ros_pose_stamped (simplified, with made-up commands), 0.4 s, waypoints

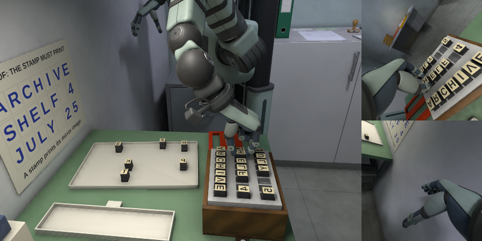R 282 -140 251, 0 0 -100, 100 0 0, 81, tips 13 -10 103, 18 89 104, 3 90 105, -11 90 102. L 274 518 101, -1 -5 -100, 88 -47 2, 7, tips 13 -25 104, 13 -51 105, 6 -38 52, -9 -36 46. Base. Camera 547 906 425, -30 -83 -47, -93 37 -5
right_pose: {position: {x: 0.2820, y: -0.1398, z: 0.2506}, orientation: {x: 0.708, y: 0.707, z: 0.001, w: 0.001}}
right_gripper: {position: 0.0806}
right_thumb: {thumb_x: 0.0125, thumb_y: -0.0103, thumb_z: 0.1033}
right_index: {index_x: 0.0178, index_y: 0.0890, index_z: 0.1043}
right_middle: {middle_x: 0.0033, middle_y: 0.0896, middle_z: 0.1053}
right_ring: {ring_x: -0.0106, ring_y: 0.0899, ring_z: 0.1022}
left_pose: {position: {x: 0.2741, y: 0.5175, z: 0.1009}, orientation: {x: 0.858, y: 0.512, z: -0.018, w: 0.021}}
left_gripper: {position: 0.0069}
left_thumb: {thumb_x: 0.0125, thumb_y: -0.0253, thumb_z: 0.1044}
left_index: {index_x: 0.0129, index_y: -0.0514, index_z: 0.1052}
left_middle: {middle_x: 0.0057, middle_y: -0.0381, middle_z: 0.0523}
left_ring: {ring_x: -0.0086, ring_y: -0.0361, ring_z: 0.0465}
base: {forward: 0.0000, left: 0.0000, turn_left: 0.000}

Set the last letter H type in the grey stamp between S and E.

right_pose: {position: {x: 0.2823, y: -0.1397, z: 0.2505}, orientation: {x: 0.708, y: 0.707, z: 0.000, w: 0.002}}
left_pose: {position: {x: 0.2744, y: 0.5168, z: 0.0954}, orientation: {x: 0.859, y: 0.512, z: -0.019, w: 0.022}}
left_gripper: {position: 0.0000}
left_thumb: {thumb_x: 0.0165, thumb_y: -0.0513, thumb_z: 0.0924}
left_index: {index_x: 0.0180, index_y: -0.0264, index_z: 0.0932}
left_middle: {middle_x: 0.0057, middle_y: -0.0376, middle_z: 0.0526}
left_ring: {ring_x: -0.0086, ring_y: -0.0361, ring_z: 0.0475}
base: {forward: -0.0001, left: 0.0000, turn_left: 0.000}
